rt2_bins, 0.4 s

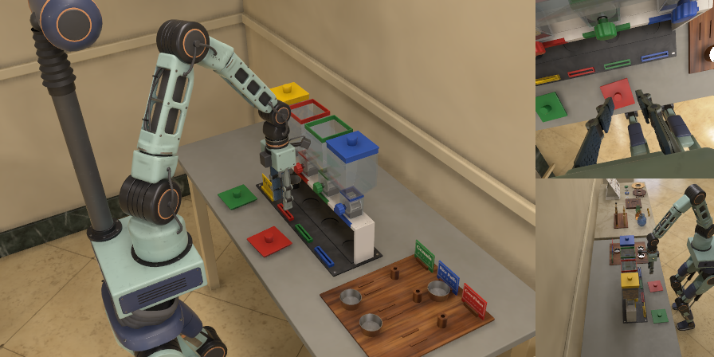R 422 130 930, 0 -3 -100, 5 -100 3, 48. Base. Camera -153 -1119 1945, 32 76 -57, 89 -44 -8

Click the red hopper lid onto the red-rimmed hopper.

0 105 146 65 132 128 134 155 128 128 128
